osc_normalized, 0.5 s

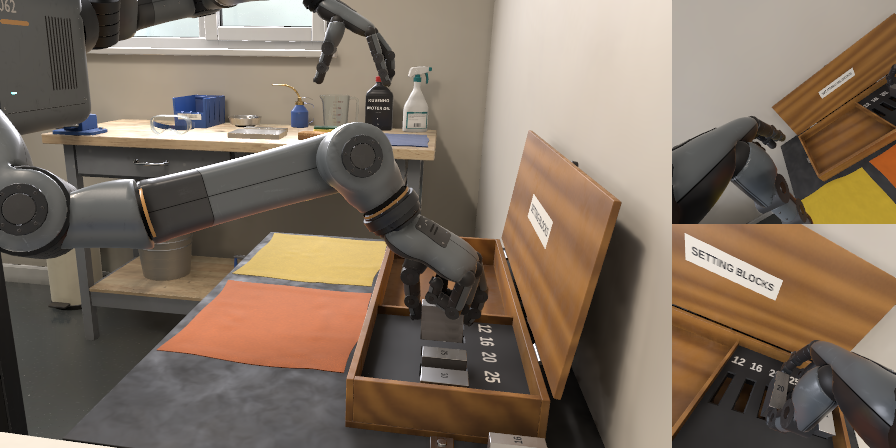R 712 -173 76, 2 21 -98, 97 -24 -4, 28, tips 17 16 124, 26 75 125, 6 45 63, -14 43 56. L 564 223 337, 0 0 -100, -100 0 0, 96, tips 17 13 122, 29 -106 123, 6 -107 125, -18 -107 121. Base. Camera 652 -823 368, -10 96 -27, 99 11 1

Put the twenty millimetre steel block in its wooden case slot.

[0.027, -0.001, -0.132, 0.039, 0.010, -0.030, 0.74, 0.000, 0.000, 0.000, 0.000, 0.000, 0.000, 0.000, 0.000, 0.000, 0.000, 0.000, 0.000, 0.000, 0.000, 0.000, 0.000, 0.000, 0.000, -1.00, 0.000, 0.000, 0.000, 0.000, 0.000, 0.000, 0.000, 0.000, 0.000, 0.000, 0.000, 0.000, 0.000, 0.000, 0.000]
